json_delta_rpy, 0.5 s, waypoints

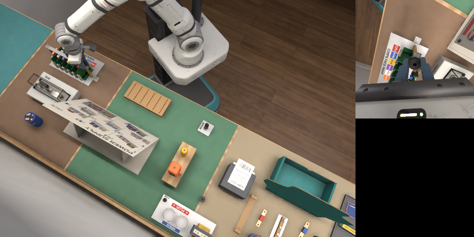R -124 -470 956, 1 -1 -100, 81 -58 1, 24. Base. Camera 647 -480 2080, -25 18 -95, 58 82 0

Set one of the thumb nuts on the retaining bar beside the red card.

{"arm": {"position": {"x": -0.1, "y": -0.1, "z": -4.8}, "grip": 0.00}, "base": {"forward": 0.2, "left": 0.0, "turn_left": 0.0}}
